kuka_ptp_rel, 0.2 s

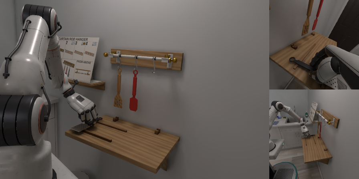R joints -56 38 96 158 -77 -1, 517 386 35, 27 10 -96, 35 -94 0, 16, tips 21 47 176, 34 85 178, 9 85 178, -14 59 86, -30 57 78. Torso joints 574. Base. Camera -42 -453 448, 73 65 -20, 67 -74 7

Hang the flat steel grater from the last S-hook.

PTP_REL {A1 0.35, A2 -5.80, A3 5.26, A4 -2.46, A5 0.20, A6 1.86}
GRIP(0.0)
SET_thumb({thumb_x 0.1, thumb_y 1.7, thumb_z -0.5})
SET_index({index_x -0.8, index_y -1.1, index_z -0.8})
SET_middle({middle_x -0.7, middle_y -3.0, middle_z -1.5})
SET_ring({ring_x -0.3, ring_y 0.8, ring_z -1.5})
SET_little({little_x -0.6, little_y 0.6, little_z -1.5})
